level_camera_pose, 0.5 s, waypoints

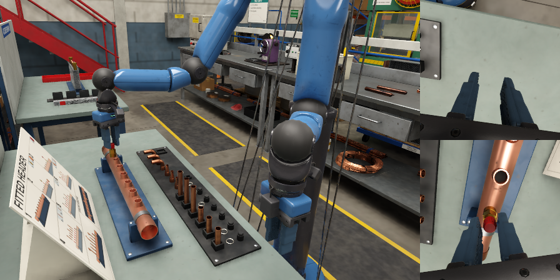R -337 427 981, 0 100 0, -61 0 -80, 25. L 151 427 497, 0 100 0, 46 0 -89, 32. Base. Camera 555, 1 38 92, 100 -2 0
R416607495500600500439500420025 L538607374500600500546500411032 B500500500

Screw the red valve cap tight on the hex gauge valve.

R416607495500600500424500435000
